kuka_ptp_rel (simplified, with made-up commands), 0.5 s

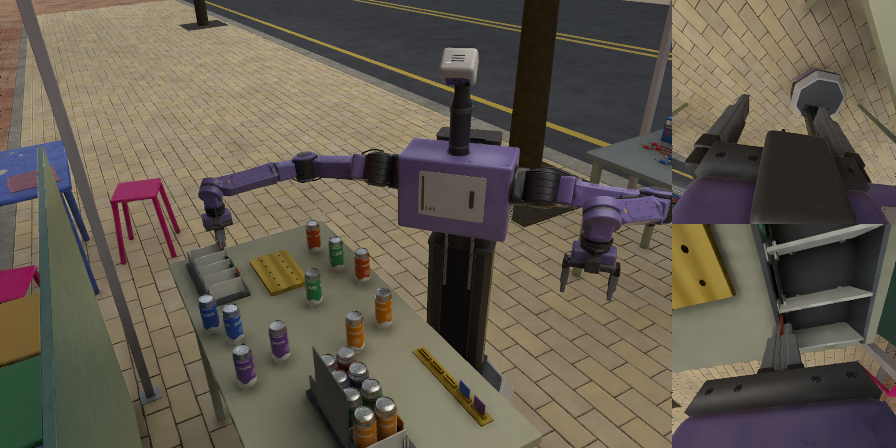R joints 120 107 62 63 49 106 -125, 256 -774 85, 0 0 -100, 76 -65 0, 3. L joints 123 98 75 129 -33 -134 83, 351 389 230, 0 0 -100, 0 -100 0, 94. Torso joints 740. Base. Camera 1557 291 1057, -79 -37 -49, -40 92 -6

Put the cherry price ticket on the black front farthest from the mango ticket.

R: PTP_REL {A1 0.59, A2 -0.04, A3 -1.54, A4 -0.33, A5 0.95, A6 -1.31, A7 0.52}
R: GRIP(0.0)
